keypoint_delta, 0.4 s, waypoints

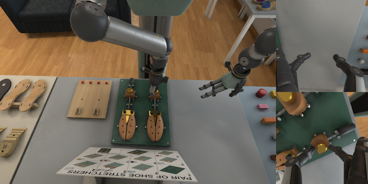R 78 711 501, 0 100 0, 48 0 88, 35, tips 0 -27 145, 23 97 134, 0 25 146, -23 100 132. L 390 638 420, 0 100 0, 100 0 -3, 62, tips 0 41 145, 23 -102 129, 0 -39 146, -23 -102 129. Base. Camera 775, -2 82 57, 100 2 0

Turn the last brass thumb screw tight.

R500500500550499494451499507t500500500i500506495m500500500r500503499 L500500500505500500496500500t500500500i500500500m500500500r500500500 B500500500
